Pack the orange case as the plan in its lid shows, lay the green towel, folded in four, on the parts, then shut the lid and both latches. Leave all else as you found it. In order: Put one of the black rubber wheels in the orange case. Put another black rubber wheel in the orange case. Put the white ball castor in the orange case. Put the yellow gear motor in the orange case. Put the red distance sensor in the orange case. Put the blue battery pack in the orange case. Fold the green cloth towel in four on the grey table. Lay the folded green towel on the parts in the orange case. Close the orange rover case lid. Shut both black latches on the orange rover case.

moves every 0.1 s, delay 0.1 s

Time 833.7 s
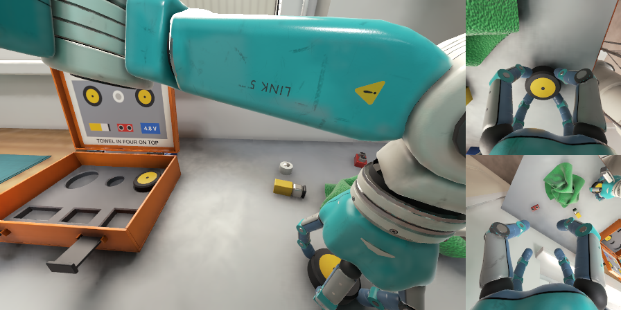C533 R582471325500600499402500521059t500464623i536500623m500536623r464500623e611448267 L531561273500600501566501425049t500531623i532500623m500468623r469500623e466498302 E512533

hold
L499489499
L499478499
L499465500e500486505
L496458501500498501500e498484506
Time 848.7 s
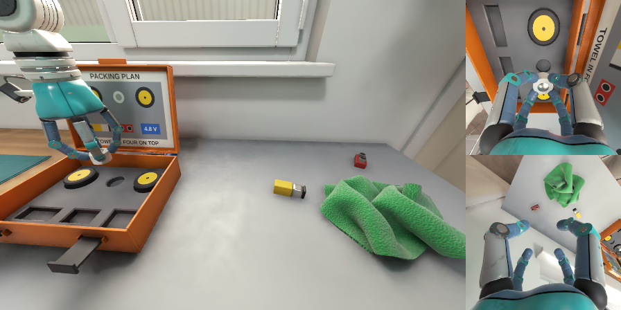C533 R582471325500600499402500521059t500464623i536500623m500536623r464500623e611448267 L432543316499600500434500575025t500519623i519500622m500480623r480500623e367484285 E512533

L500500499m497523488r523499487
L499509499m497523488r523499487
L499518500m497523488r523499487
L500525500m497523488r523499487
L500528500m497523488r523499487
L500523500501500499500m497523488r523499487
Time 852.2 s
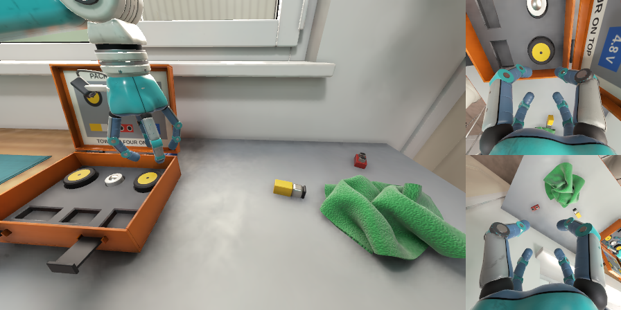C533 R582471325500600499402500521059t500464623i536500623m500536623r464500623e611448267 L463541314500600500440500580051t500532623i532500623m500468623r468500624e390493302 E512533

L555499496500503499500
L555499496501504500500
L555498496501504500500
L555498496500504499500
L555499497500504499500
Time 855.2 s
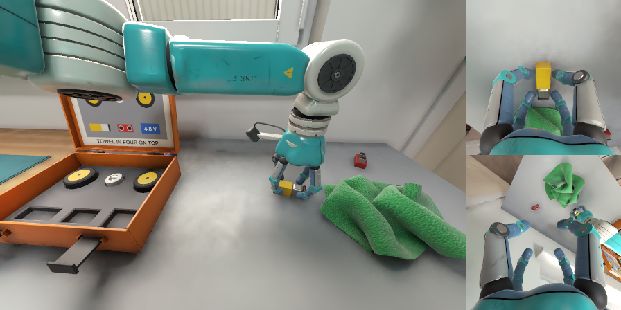C533 R582471325500600499402500521059t500464623i536500623m500536623r464500623e611448267 L528562312500600501453499588041t500527623i528500623m500472623r473500624e457502304 E512533

Lt500494500i495500500m500505500r506500500
Lt500494500i494500500m500505500r506500500
Lt500499500i499500500m500505500r506500500
Lt500495498i492500497m500507498r508500497
Lt500486493i480500490m500519491r519500490
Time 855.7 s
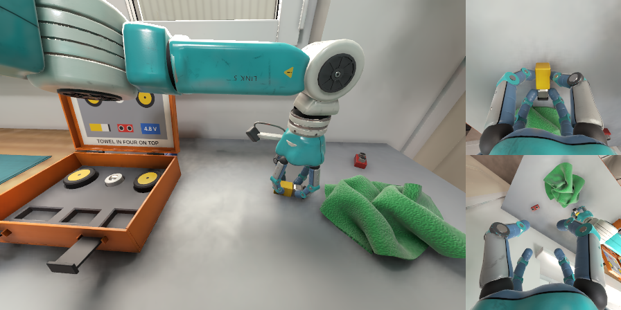C533 R582471325500600499402500521059t500464623i536500623m500536623r464500623e611448267 L528561312500600501453499588032t500522624i524500624m500477624r479500624e457502304 E512533

Lt500478488i470500483m500529483r529500482
Lt500477487i468500481m500531481r530500480
Lm500529482
Lt500479488
hold
hold
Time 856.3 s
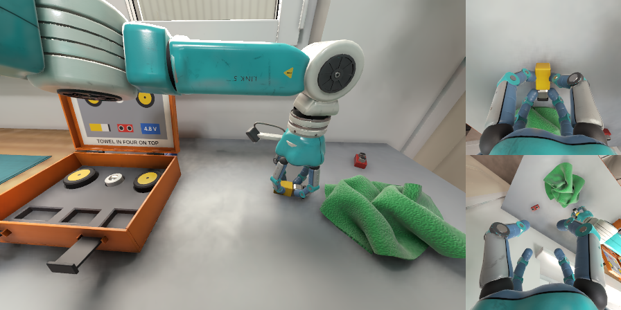C533 R582471325500600499402500521059t500464623i536500623m500536623r464500623e611448266 L528562312500600501453499588027t500519623i522500623m500479623r481500623e457502304 E512533

hold
hold
L500489499
L499477499
L498464499
L494457498
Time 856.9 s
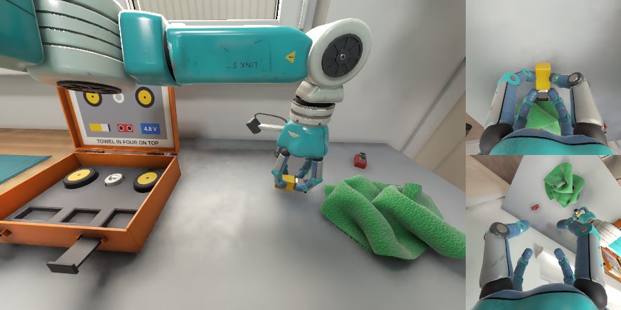C533 R582471325500600499402500521059t500464623i536500623m500536623r464500623e611448266 L528555312500600501453499588027t500519623i522500623m500479623r481500623e456500305 E512533

L479463496500499500500
L463474494499498500500
L452488493499497500500
L448496492500497500500
L446499491500497500500m501530481
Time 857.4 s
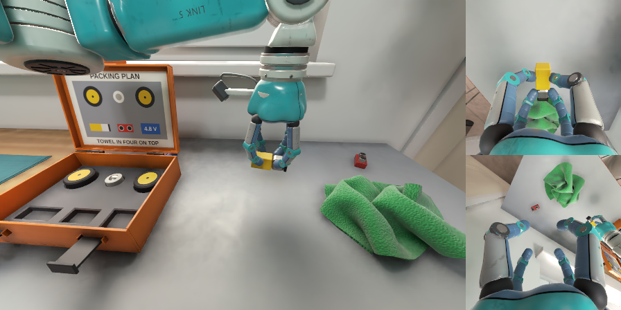C533 R582471325500600499402500521059t500464623i536500623m500536623r464500623e611448266 L511542310500600501450500586027t500519623i522500623m500479623r481500623e442495311 E512533

L446499491499497500500e447496502
L446500491499497501500e447492499
L446500492500497501500e447495494
L446500491500497501500
L447499492499497500500
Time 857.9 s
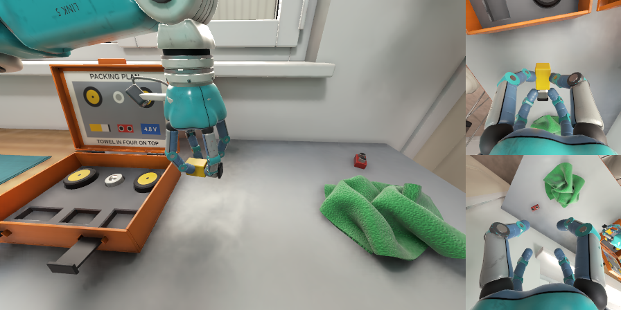C533 R582471325500600499402500521059t500464623i536500623m500536623r464500623e611448266 L482542305500600501445499583027t500519623i522500623m500479623r481500623e413494311 E512533

L447499492499498500500
L447499492500498500500
L448500491500497501500
L447499491500497500500m501530481
L447499492500497500500m501530481
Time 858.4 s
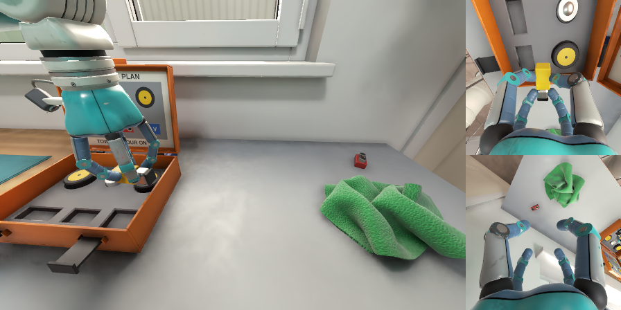C533 R582471325500600499402500521059t500464623i536500623m500536623r464500623e611448266 L453542301500600501441499581027t500519623i522500623m500479623r481500623e384490299 E512533

L447499492499497500500m501530481
L448500492499497500500m501530481
L447500492500497501500m501530481
L450499492500497501500m501530481
L454498493500497500500m502530481
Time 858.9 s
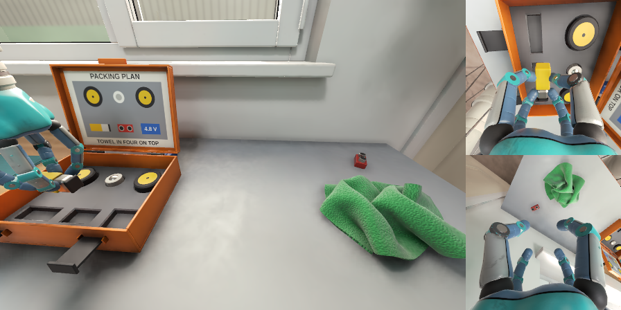C533 R582471325500600499402500521059t500464623i536500623m500536623r464500623e611448267 L425543297500600500436500577027t500519623i522500623m500479623r481500623e360474276 E512533

L465499495m502530481
L476499496500498500500m502530481
L488499498500499500500m502530481
Lm502530481
Li470500482m502530481
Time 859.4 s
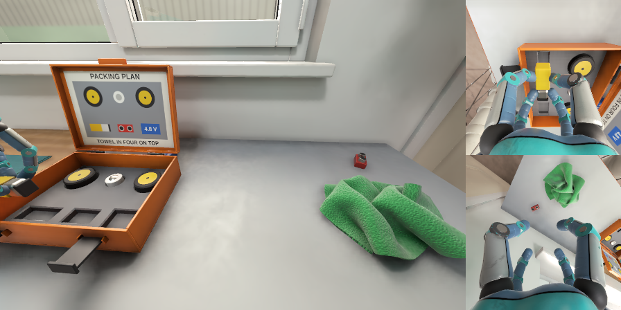C533 R582471325500600499402500521059t500464623i536500623m500536623r464500623e611448267 L411543295500600500434500575027t500519623i522500623m500479623r481500623e356457261 E512533

Lm502530481
Lm502530481
Lm502530481
Lm502530481
Lm502530481r529500482
Lm502530481
Lm502530481
L499500499m502530481
L499508499m502530481
L499517500500499500500m502530481
L499525500m502530480
L499527500m502530480
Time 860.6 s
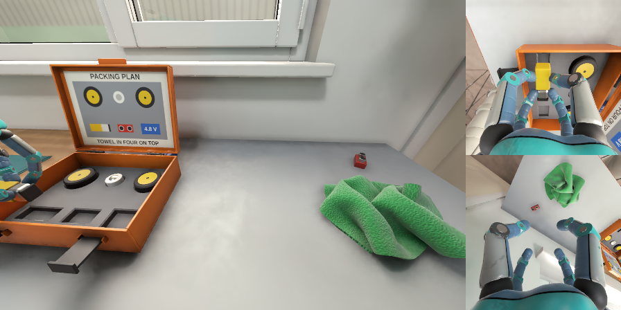C533 R582471325500600499402500521059t500464623i536500623m500536623r464500623e611448267 L411547295500600500434500575027t500519623i522500623m500479623r481500623e355460262 E512533

L499522500m502530481
L500515500m502530481
L500510500m502530481
L500508499m503530481
L500505499m503530481
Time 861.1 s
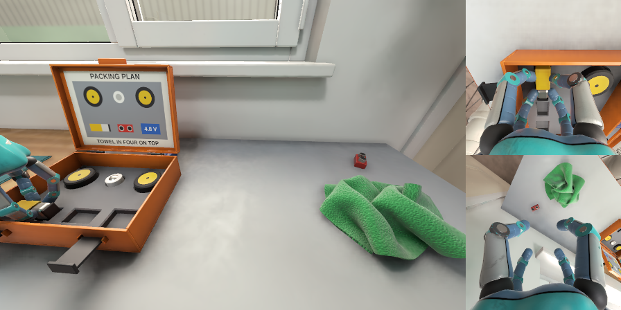C533 R582471325500600499402500521059t500464623i536500623m500536623r464500623e611448267 L410558296500600500434500575027t500519623i522500623m500479623r481500623e355469265 E512533

L500501499m503530481
Lm503530481
Lm503530481
Lm503530481
Lm503530481
Lm503530481
Lm503530481
R499500499t500504500i496500500m500496500r504500500 Lt500484492i476500488m502524487r522500488
R495506494t500505500i495500500m500495500r505500500e505500496 L500499499t500494498i491500497m501509497r508500497
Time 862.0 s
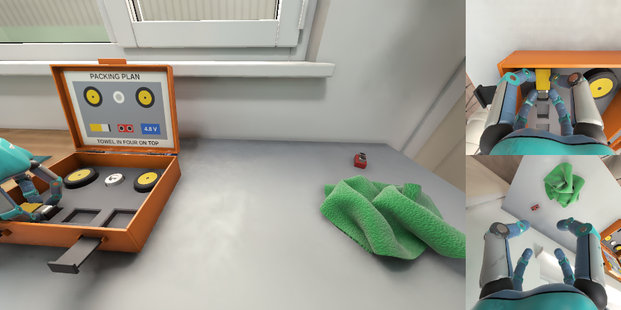C533 R582471325500600499402500521059t500464623i536500623m500536623r464500623e611448267 L410559296500600500434500575027t500519623i522500623m500479623r481500623e355470265 E512533

R491514489t500505500i495500500m500495500r505500500e510499491 L500498500t500501500i501500500m500499500r499500500
R485524482t500506499i492500498m500492498r508500498e514498487 Lt500502500i502500500m500498500r498500500
R480532477t500501500i498500500m500498500r502500500e515497485 Lt500503500i503500500m500497500r497500500
R478538474e514502487 L500499500t500503500i503500500m500497500r497500500
R478539474i502500501m500502501r498500501e512510492 L500497500
